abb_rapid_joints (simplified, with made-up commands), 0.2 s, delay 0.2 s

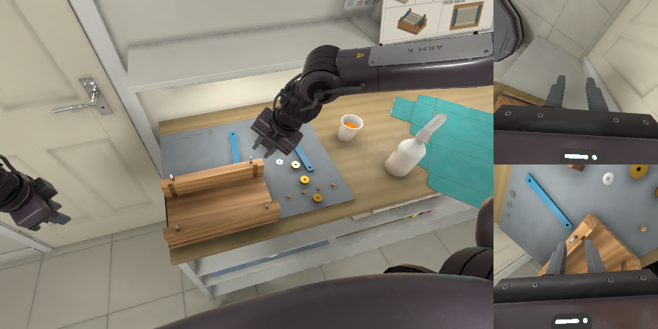R joints 112 51 -125 111 -48 0 15, 514 -176 157, 27 24 -93, -68 -63 -37, 28. L joints 107 69 -116 111 -71 -5 71, 468 328 150, 18 0 -98, 85 50 15, 32. Torso joints 818. Base. Head -16 54. Camera 125 -20 660, 57 -16 -81, -28 -96 0
T_ROB_R: MoveAbsJ [112.0,51.3,-125.4,111.0,-47.8,0.4,15.3], v10, fine, tool0;
T_ROB_R: g_MoveTo 27.7;
T_ROB_L: MoveAbsJ [106.7,69.0,-115.5,110.8,-70.8,-4.6,70.6], v10, fine, tool0;
T_ROB_L: g_MoveTo 31.6;
Set_torso [818.4];
Set_base [0.0,0.0,0.0];
Set_head [-16.0,53.8];

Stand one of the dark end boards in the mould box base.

T_ROB_R: MoveAbsJ [105.2,53.6,-123.8,105.3,-43.9,-8.4,-18.6], v200, fine, tool0;
T_ROB_L: MoveAbsJ [106.7,68.9,-115.5,110.8,-70.8,-4.6,70.6], v10, fine, tool0;
Set_base [0.1,0.1,0.0];
